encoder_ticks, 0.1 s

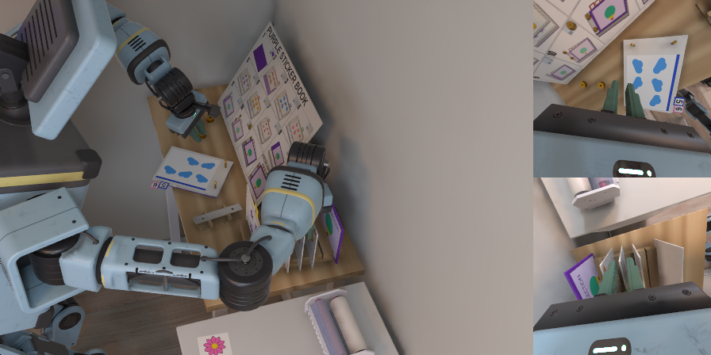R joints 112 46 -87 85 84 -98 -32, 557 -327 954, -5 -13 -99, -94 34 1, 17. L joints 125 24 -110 104 -105 73 16, 532 96 929, 33 6 -94, -86 -38 -33, 13. Torso joints 431. Base. Camera -68 -1040 2154, 40 55 -73, 83 -55 4
3318,2569,1054,3013,3008,934,1689,17,3465,2325,798,3232,857,2878,2232,13,431,0,0,2048

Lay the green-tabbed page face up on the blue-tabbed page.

3318,2569,1054,3013,3008,934,1688,0,3465,2325,798,3231,857,2878,2232,13,431,0,0,2048
